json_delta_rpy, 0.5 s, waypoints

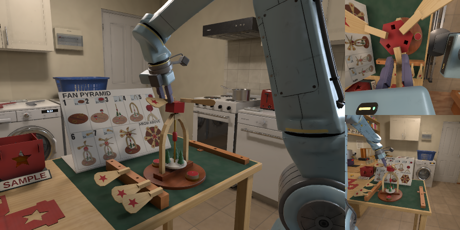R 486 -38 1124, 9 -39 -92, -98 -21 0, 20. Camera -37 407 1208, 74 -65 -19, -66 -75 1

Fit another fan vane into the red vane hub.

{"arm": {"position": {"x": -4.1, "y": -1.1, "z": 10.0}}}
